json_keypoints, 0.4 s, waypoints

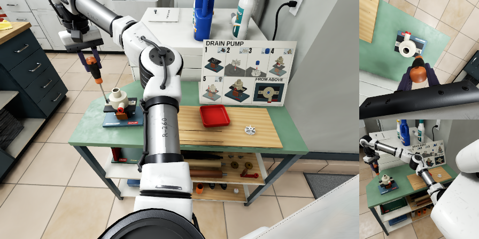R 868 34 270, -1 2 -100, -20 98 2, 31. Base. Head -24 48. Camera 242 -32 590, 61 -27 -74, -40 -92 0
{"arm": {"points": [869.4, 32.0, 389.6, 873.2, 9.4, 269.0, 862.8, 59.4, 270.1]}, "base": [0.0, 0.0, 0.000], "head": [-0.412, 0.838]}

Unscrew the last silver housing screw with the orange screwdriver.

{"arm": {"points": [867.8, 29.8, 392.3, 862.3, 11.3, 272.0, 871.4, 51.9, 272.6]}, "base": [-0.1, 0.0, 0.000]}
